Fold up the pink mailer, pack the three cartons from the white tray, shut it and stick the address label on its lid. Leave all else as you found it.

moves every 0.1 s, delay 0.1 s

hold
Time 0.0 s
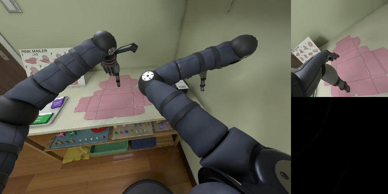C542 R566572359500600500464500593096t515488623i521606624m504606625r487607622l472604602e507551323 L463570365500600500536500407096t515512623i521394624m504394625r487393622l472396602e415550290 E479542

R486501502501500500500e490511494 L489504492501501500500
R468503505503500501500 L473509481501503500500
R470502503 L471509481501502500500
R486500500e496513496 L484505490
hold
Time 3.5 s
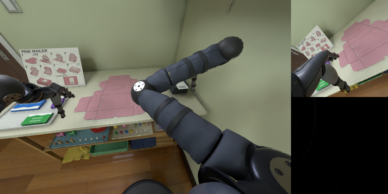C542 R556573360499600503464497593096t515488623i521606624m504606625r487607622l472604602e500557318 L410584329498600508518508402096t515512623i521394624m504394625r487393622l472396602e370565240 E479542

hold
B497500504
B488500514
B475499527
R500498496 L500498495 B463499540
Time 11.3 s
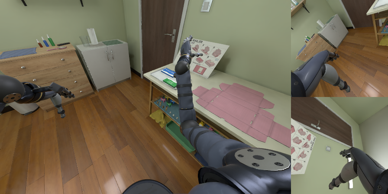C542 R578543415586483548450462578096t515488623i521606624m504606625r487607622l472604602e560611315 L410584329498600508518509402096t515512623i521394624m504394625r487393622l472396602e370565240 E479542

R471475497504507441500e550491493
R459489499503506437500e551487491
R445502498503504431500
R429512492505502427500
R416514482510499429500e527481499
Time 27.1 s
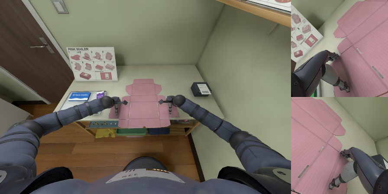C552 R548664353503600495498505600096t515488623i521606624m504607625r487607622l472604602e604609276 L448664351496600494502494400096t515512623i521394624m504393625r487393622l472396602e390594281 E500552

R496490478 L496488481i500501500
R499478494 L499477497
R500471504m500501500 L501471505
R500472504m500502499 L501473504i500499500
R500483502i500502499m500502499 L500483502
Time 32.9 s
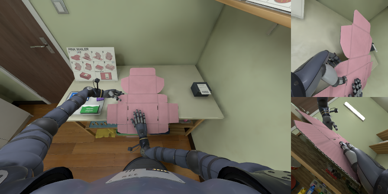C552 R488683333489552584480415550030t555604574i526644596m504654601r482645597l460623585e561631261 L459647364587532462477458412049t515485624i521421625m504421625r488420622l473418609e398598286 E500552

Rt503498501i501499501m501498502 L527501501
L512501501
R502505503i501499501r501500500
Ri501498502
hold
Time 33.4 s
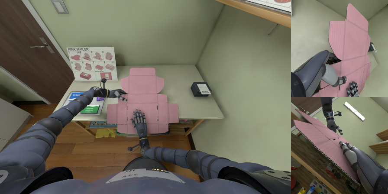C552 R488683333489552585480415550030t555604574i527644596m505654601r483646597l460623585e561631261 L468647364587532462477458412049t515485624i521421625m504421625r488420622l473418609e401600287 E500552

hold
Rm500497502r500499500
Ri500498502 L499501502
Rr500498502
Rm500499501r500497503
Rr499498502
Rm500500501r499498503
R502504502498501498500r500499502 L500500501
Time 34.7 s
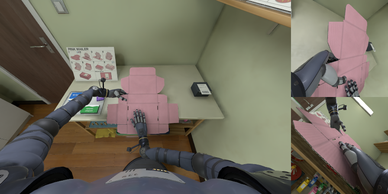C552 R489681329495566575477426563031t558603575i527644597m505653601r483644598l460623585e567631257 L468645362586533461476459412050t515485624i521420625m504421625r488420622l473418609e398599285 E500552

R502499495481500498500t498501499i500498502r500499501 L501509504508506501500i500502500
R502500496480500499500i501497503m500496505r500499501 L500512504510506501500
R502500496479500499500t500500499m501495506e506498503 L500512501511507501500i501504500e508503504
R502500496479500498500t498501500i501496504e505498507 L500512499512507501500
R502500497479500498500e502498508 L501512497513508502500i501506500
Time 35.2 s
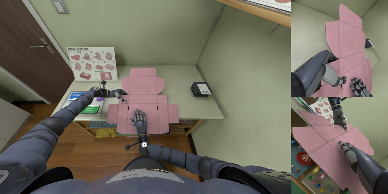C552 R490679324496586551476450583033t557603574i526645595m504656599r482645596l460623585e573631255 L467650363581541459468473409051t515485624i521418625m504421625r488420622l473418609e403601287 E500552

R502501497480500498500t498501500i501496505m501493508 L501510494516510502500
R502502497482500498500t501500500i501496505m501493509 L500506492518510501500i500507499
R502504498487500498500t501500500m501492509r501498503 L501504493512507501500i500508499
R501505499i501495505m501493508 Li500509499
Rt499500500 L501500498501502500500
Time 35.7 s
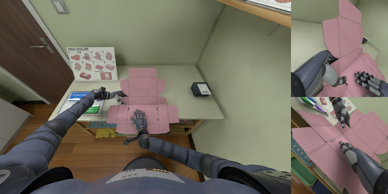C552 R490677322497595530475471592031t556604574i527644596m504655600r482645597l460623585e574631257 L466654361575553460456495410051t515485624i521418625m504421625r488420622l473418609e404604286 E500552

Rm501493507r500499501 Li501508500
Rm501493507
Ri500496504m501492508
hold
Ri500496505 L501500498501501501500i502507499
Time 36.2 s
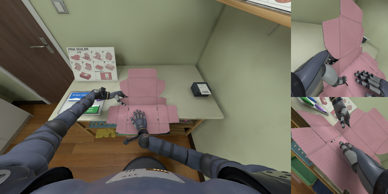C552 R490677322497596529475471593030t555604574i527643597m505654601r482644598l460623585e573631257 L466654361574553460455496411050t515485624i520421625m504421625r488420622l473418609e405604286 E500552

Ri500496505m500492508 L501498496507506504500
Ri500496504m500492509r500500499 L500496492513512508500
Ri500497503 L500494490515515510500i501507500
L501494490515516510500
L501495491515515511500
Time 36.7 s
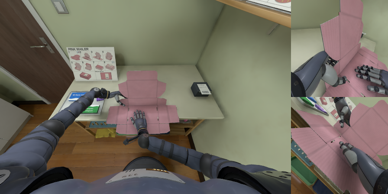C552 R490677322497596529475471593029t555604574i527642598m504653602r482644598l460623585e573631257 L466654358563567460443504418049t515485624i522422625m504421625r488420622l473418609e402602286 E500552

Ri501498503m501492508r500501500 L500496490514514512500i500504499
L500496489513514514500
Ri500498502 L501497488512513516500e487485501
Rm500494507 L503498487512512516500i500504500
Ri500498502 L504500485513511517500
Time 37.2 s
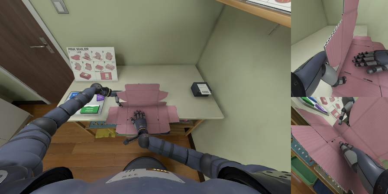C552 R490677322497596529475471593029t555604574i527643598m504653603r482645597l460623585e574631257 L464652354534588467423506436050t515486624i522421625m504421625r488420622l473418609e397597285 E500552

Ri501498502m501493507 L504503482514509518500
R502506501m501494506 L504505481515506516500t501500501
R502507501498500499500 L503508482514504512500i500503500
R501509501501500500500i500500501 L501511484510502509500
R501509501m499495505 L500509490505501505500i501502500
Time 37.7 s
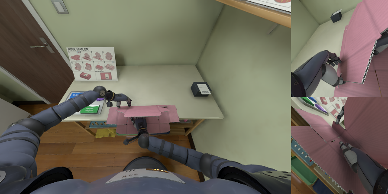C552 R490678322497595530475470592029t555604574i527642598m505652603r482645598l460623585e573631257 L464654346506599490415500448049t515486625i521423625m504421625r488420622l473418609e389592282 E500552

R501506501i500499500 Li502502500
Ri500499500 L500508495
Ri500498501
Ri500500499m500495505
Ri500500499 Li503502500
hold
Ri500500499
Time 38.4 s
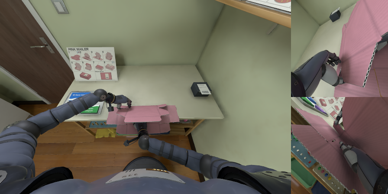C552 R489678322496594533475467591029t555604574i526643598m504652603r482645598l460623585e573631256 L464655345503600496415500448050t515486625i520421625m504421625r488420622l473418609e388592280 E500552

Ri501500498 Li503502500
Ri501500498 Li504502500
Ri501501497m500496504
Ri501501496
Ri501502495 Li503502501
Ri501503494 Li503502501
Ri500500499m500495506 L501506496
Ri500500501 L500502502493501498500
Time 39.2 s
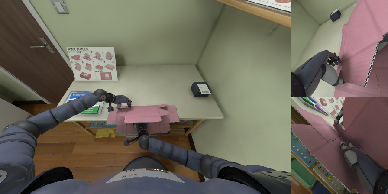C552 R490679322497595532475468591031t555604574i527645593m504654601r482645598l460623585e573631256 L464655345503600496415500448050t515486625i521421625m504421625r488420622l473418609e388592280 E500552

Ri499498504 L499498508488500494500
L500495514485498491500
L499494517485496488500
Rm501494507 L498496516486494486500i501500500
Ri500499502 L498500513487492486500
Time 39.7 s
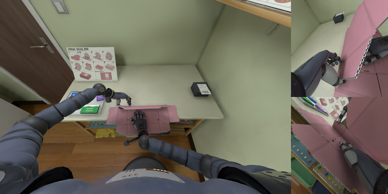C552 R489679322497595532475468591030t555604574i527644595m504654601r482645597l460623585e573631256 L464652350516596477417501445049t515486625i524423626m504421625r488420622l473418609e393593285 E500552

L499502512489491486500i500499500
Rm500494506 L499503511489489485500i497498499
Ri500498502m500495506 L499504510488488487500t499500499
Rm500494506 L499504509488488489500i498499500
L500503509487488490500
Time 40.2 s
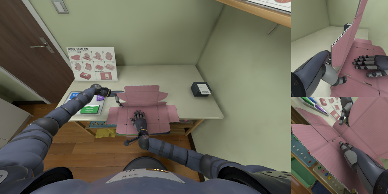C552 R490679322497595532475468592030t555604574i527644596m505654602r482645597l460623585e573631256 L465652355547580462430508429050t515486625i522421625m504421625r488420622l473418609e399599286 E500552

Rm500495505 L500503509487488492500
Rm500494506 L501502506492492495500
hold
L500501500499500500500
hold
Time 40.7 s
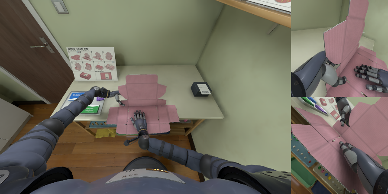C552 R489679322497595532475468591030t555604574i527644596m505653602r482645597l460623585e573631256 L466653358562566459443503418050t515486624i521421626m504421625r488420622l473418609e402602286 E500552

hold
Ri500498502
hold
Rm500494507
L501500500
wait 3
R502494500494500498500 L481501501499499499500e493495498
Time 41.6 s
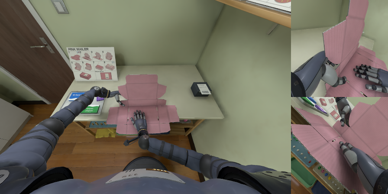C552 R490679322497595532475468591030t555604574i527643596m504653602r482645597l460623585e573631256 L466653358562566458442502418050t515486624i521421626m504421625r488420622l473418609e402602287 E500552

R503484499492500498500 L462501501498498499500
R504478496492501498500e504497509 L453500501498497499500
R507475490493501498500i500501499m499501499 L456499500t500504500i500496500m500495500r500496500l500496500
R516474481496502499500m500505495 L463497496501499501500t500512500i500488500m500487500r500487500l500492500
R524477473499504500500m500505494 L474494492503498504500t500520500i500480500m500480500r500480500l499483495
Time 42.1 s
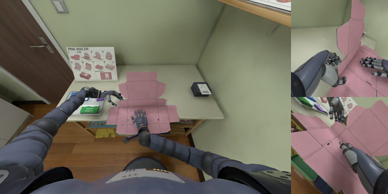C552 R492670319500597523476478594027t555604574i527642598m504648608r482645598l460623585e576630258 L448653358564564458445501417052t515487624i521420626m504420625r488419622l473417609e398599285 E500552

R526483469502505500500 L490490485507499510500t501521499i500479498m500479500r500479500l500484494
R524489469505505501500 L505485480511500515500t501514499l500491496
R523499469509506502500e523496471 L513483476514500517500l500493496
R522508469512506502500e523494469 L517483474515501517500
R522512468514506503500e521493467 L520484476515504515500
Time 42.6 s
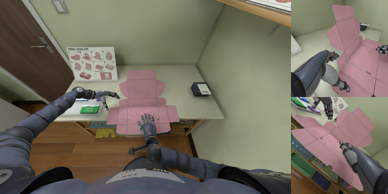C552 R505662304500596529485471595029t555604574i527643597m504653602r482645598l460623585e588629245 L443648350550582471446503416096t515512623i521395624m504394625r488394622l472399604e383592272 E500552

R521514467515506503500e518492468 L522486480514506514500l499497498
R521515468515506503500 L525490485512509512500
R520514469515505503500 L527493489511513510500
R514510479510503502500 L530497494509516509500e509503516
R505504492504501501500 L533501498507519508500
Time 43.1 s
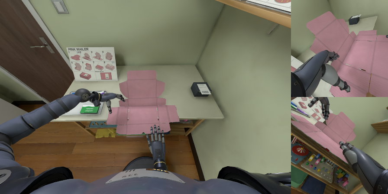C552 R516669288499584555497445584029t555604574i527643597m504653602r482645598l460623585e596625229 L455642341524596489433509426096t515512623i521394624m504394625r488394622l473399604e377585268 E500552

L534503502506522506500
L534505504505523505500
L535504504505523505500
L535504503505523506500
L534505503504523506500
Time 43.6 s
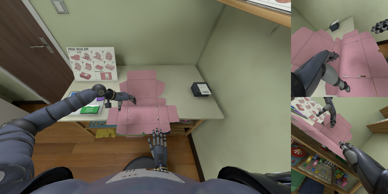C552 R518670285499582558498442582029t555604574i527643597m504653602r482645598l460623585e597624227 L473643342509599494409506460096t515512623i521394624m504394625r488394622l473399604e389590282 E500552

L532507503504521505500
L525518502503516503500
L516530501502511502500
L508524500502506501500r500499500
L503509500
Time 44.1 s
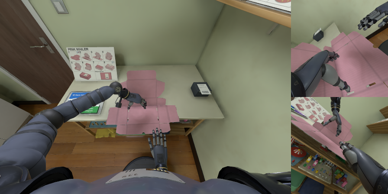C552 R518670285499582557499443582029t555604574i527643597m504653602r482645598l460623585e597624227 L487652343500600499400500493096t515512623i521394624m504394625r488394622l473399604e404595293 E500552

hold
hold
hold
Rl500502498
Rt500499502i500497503m500495505r500499500
Rt500493509i501488512m500460524r501482514l500496504
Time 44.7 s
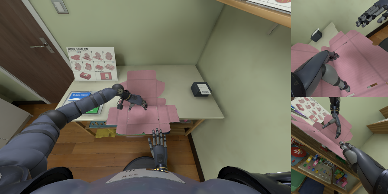C552 R518670285499582557498443582029t555604575i527643597m504653602r482645598l460624585e597624228 L488654343499600500400500495096t515512623i521394624m504394625r487393622l473399604e405596293 E500552

Rt494486515i502482516m500408511r504429521l504464520
Rt485481516i502473519m501398464r507399486l513425507
Rt480482513i501479512m501435441r506422447l516423468
Rt484491503m501483455r503468444l509456451
Rt493498498i500495502m500500483l505491467
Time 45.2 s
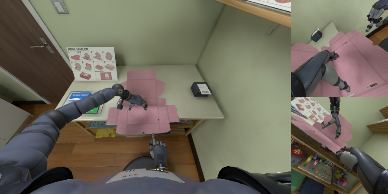C552 R518670286499582557498443582000t537582595i529612620m505539574r490538575l474538577e597624228 L488654343500600500400500495096t515512623i521394624m504394625r487393622l473399604e405596293 E500552

Rt497498500m500501494r500500492l503501488
Rt500497501r500500497l501501496 L500501500t500498500i500504501m500503500r500503500l499502501
R500505500502500500500 L500506499t500496501i500507502m500505500r500505500
R501512499504499500500t500498500 L500514499500499500500t499494501m500505500
R501516499505498500500t500499500 L500518498500498500500m500501500r500505500e502504498
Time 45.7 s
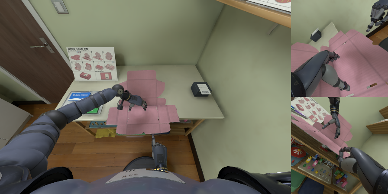C552 R518672286499581559498441581000t533579594i529610621m505540564r490537559l478538555e596624228 L488656343499600500400499495095t515509624i521399625m504398625r488397622l472403606e405596293 E500552

R501516500505498500500 L500518498500498500500t500490502i500504501m500501501l500498499
R501515502505499501500 L500519499t500498501i499500500m500501500
R501514504504499501500 L500520499t500495501i500502500m500503500
R501513512503499500500 L500513500t500499500i499500500m500501500l499497499
R500513522 Lt500502500i500498500m499499501r500498500l499496498
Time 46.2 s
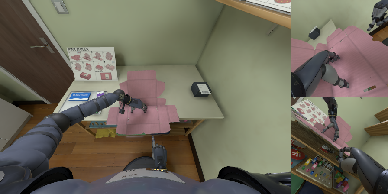C552 R518680287496575566497434575000t533578594i529610621m505540564r490537559l478538555e594626230 L489664343501600501400501492086t515503625i521403626m505401625r488401622l473403606e407600292 E500552

R499510528 Lt500504500i500496500m499497501r500497500l500496498
R499505526 Lt500505499i500496499
R499493514498500500500e504500508 Lt500505499i500497499m499496501
R500480502497500500500e510497502 Lt500505499m499495501
R500473498494500499500i500502499e513494498 Lt500506498i500499500m499494501
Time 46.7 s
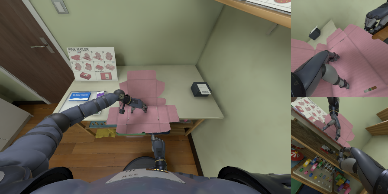C552 R518680297496576565496434575000t533578594i529607622m505540564r490537559l478538555e592627235 L489664343501600501400501492090t515505625i521398625m505402625r488398622l472399604e407600292 E500552

R500471501491501499500i500504499 Lm498493501
R500471506489500500500i500506498 Lt500506498i500501500m498492501
R500472510488500500500 Lt500505498m498492501
R501475516488499499500 Lt501506498m498491501
R501477520488497499500 Lt500505499
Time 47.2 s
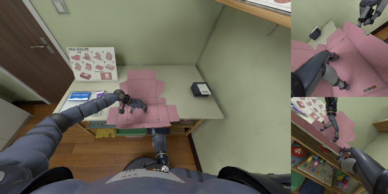C552 R518666299498587550496450587000t533578594i528606623m505540564r490537559l478538555e599624235 L489664344502600501400502492095t515509624i521398625m504399625r488398622l472399604e407600292 E500552

R501481524488495500500i501507497e508495525 Lm499493501
R502486527487494499500i502508497 Lm500495501
R503492530487493498500i502510496 Lt500499500m501496501
R503498531486493498500
R502504529487494498500i503511496 Lt500499500m502497501
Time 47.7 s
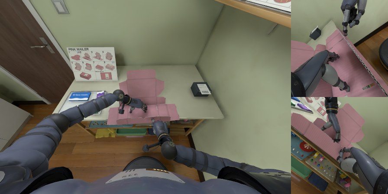C552 R519659310496596527485473595000t533578594i527605623m505540564r490537559l478538555e602621248 L488664344502600502400502492096t515511623i521398625m502396625r488398622l472399604e407600292 E500552

R502507524489495498500i503511496 Lt500498501
R502506515493497499500i502510496
R502505508 Lt500497501m502498501
R502506505
Lt500495501i500502501m502502501
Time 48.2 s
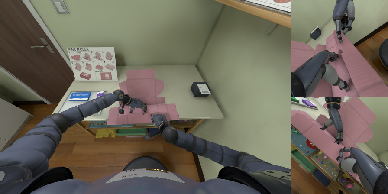C552 R519659317496599515477484596000t533578594i529609622m505540564r490537559l478538555e603619258 L488664344502600502400502492096t515510624i521398625m502396625r488398622l472399604e407600292 E500552

Ri501509495 Lt500490503i500505502m502505501
Ri501510495
Lt500493502i500502501m502504501
Ri501508497 L499510498
Ri500508497 Lt500493502i500501500m502504501
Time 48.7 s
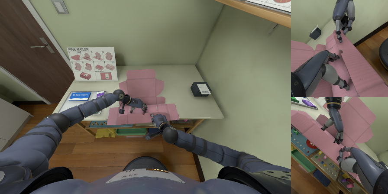C552 R519659317496599515477484596000t533578594i529609621m505540564r490537559l478538555e603618258 L488664344502600502400502492094t515508624i521401626m502397625r488398622l472399604e407600292 E500552

Li500501500
Ri500509497
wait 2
Ri500510496
Ri500510495
Ri500511495
hold
Ri500510495
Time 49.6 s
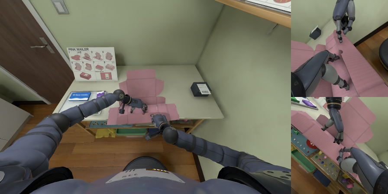C552 R519659317496599515477484596000t533578594i529610622m505540564r490537559l478538555e603618258 L488664344502600502400502492093t515508624i521403627m502397624r488398622l472399604e407600293 E500552

Ri501511494
hold
Ri500509496
hold
hold
Ri500508497
Ri500507497
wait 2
R502500499498500499500
